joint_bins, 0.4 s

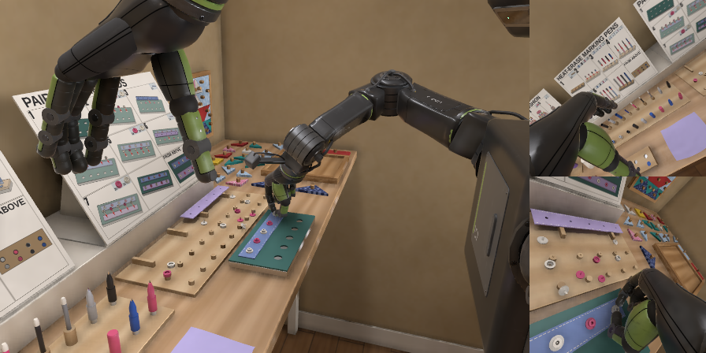R joints 108 48 -114 115 -117 93 -61, 478 -265 22, 0 0 -100, 63 -78 0, 2, tips 17 33 107, 19 57 108, 7 44 66, -10 42 59, -21 40 54. L joints -4 133 34 103 119 -70 34, 424 285 327, 0 0 -100, -100 0 0, 96, tips 15 12 123, 21 -106 124, 4 -106 125, -13 -107 122, -28 -104 102. Torso joints 330. Base. Camera 214 566 435, 31 -89 -34, -94 -33 0

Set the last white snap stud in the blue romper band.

127 128 128 128 127 127 129 0 128 128 128 128 128 128 128 128 128 128 128 128 128 128 128 128 128 128 128 128 128 128 255 128 128 128 128 128 128 128 128 128 128 128 128 128 128 128 128 128 128 128
